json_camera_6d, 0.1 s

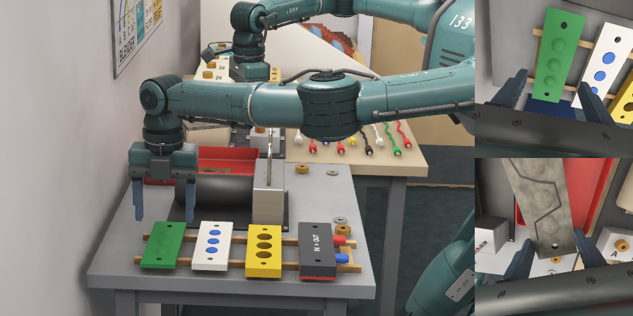R 20 -90 1664, -2 94 34, -34 -32 88, 57. L -124 94 1328, -2 94 34, 100 4 -5, 74. Base. Camera 626, 1 -94 -35
{"right": {"position": [0.020, -0.090, 1.664], "rotation": [-0.942, 0.097, -0.322, -0.336, -0.324, 0.884], "gripper": 0.057}, "left": {"position": [-0.124, 0.094, 1.328], "rotation": [0.056, -0.338, 0.940, 0.998, 0.041, -0.045], "gripper": 0.074}, "base": [0.000, 0.000, 0.000]}

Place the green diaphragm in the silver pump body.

{"right": {"position": [0.014, -0.079, 1.686], "rotation": [-0.984, 0.044, -0.171, -0.176, -0.344, 0.922], "gripper": 0.047}, "left": {"position": [-0.124, 0.094, 1.328], "rotation": [0.056, -0.338, 0.940, 0.998, 0.041, -0.045], "gripper": 0.074}, "base": [0.000, 0.000, 0.000]}
